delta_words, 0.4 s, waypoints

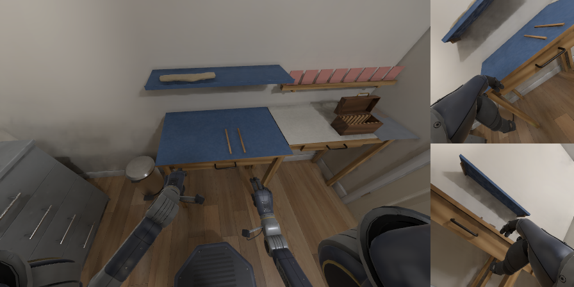R 185 671 299, -8 57 82, -6 -82 57, 70, tips 15 4 124, 24 89 125, 6 89 125, -10 41 66, -22 40 59. L -144 602 282, -2 97 22, 7 22 -97, 80, tips 15 1 125, 24 -94 126, 7 -94 126, -10 -41 66, -21 -39 60. Base. Head -6 49. Camera 1442, 0 75 66, 100 0 0

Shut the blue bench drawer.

done
